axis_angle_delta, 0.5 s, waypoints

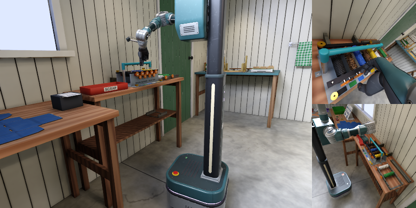R 475 -73 987, 7 5 -100, 46 -89 -1, 30, tips 15 24 124, 23 69 125, 6 69 125, -10 40 66, -21 39 59. Base. Camera -282 1073 1015, 47 -85 -25, -88 -48 -4

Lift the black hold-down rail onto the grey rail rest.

position: 0.4 -6.9 0.5; rotation: -0.06 0.06 1.00 33.0; thumb: 0.0 0.0 -0.1; index: 0.0 0.0 0.0; middle: 0.0 0.0 0.0; ring: 0.0 0.0 0.0; little: 0.0 0.0 0.0
base: 0.0 0.0 0.0
